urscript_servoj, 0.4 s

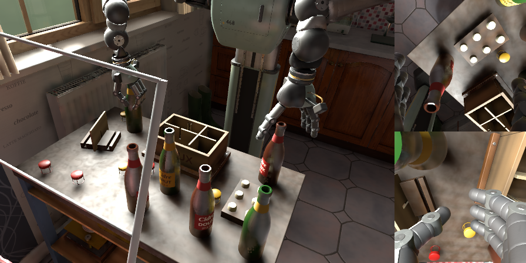R joints 109 48 -119 104 -68 15 40, 517 -255 179, -3 13 -99, -26 96 13, 23, tips 0 -21 145, 23 19 146, 0 20 147, -23 20 147. L joints 126 44 -127 101 -74 22 -83, 541 299 277, 1 0 -100, 72 -70 1, 126, tips 0 76 145, 23 -74 147, 0 -74 147, -23 -74 147. Torso joints 732. Base. Camera 1217 378 702, -73 -37 -57, -48 87 5
servoj([1.9050, 0.8333, -2.0792, 1.8133, -1.1813, 0.2544, 0.6989]) # right
rq_move(208) # right
set_thumb([0.000, -0.021, 0.145]) # right
set_index([0.023, 0.019, 0.146]) # right
set_middle([0.000, 0.020, 0.147]) # right
set_ring([-0.023, 0.020, 0.147]) # right
servoj([2.1981, 0.7659, -2.2182, 1.7564, -1.2984, 0.3913, -1.4413]) # left
rq_move(0) # left
set_thumb([0.000, 0.076, 0.145]) # left
set_index([0.023, -0.074, 0.147]) # left
set_middle([0.000, -0.074, 0.147]) # left
set_ring([-0.023, -0.074, 0.147]) # left
set_torso([0.732])
set_base([0.000, 0.000, 0.0000])

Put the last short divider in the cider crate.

servoj([1.9086, 0.8795, -2.1850, 1.5870, -1.1757, 0.3246, 0.3415]) # right
rq_move(209) # right
set_index([0.023, 0.020, 0.146]) # right
servoj([2.1976, 0.7652, -2.2186, 1.7553, -1.2983, 0.3912, -1.4418]) # left
set_base([0.000, 0.000, -0.0004])
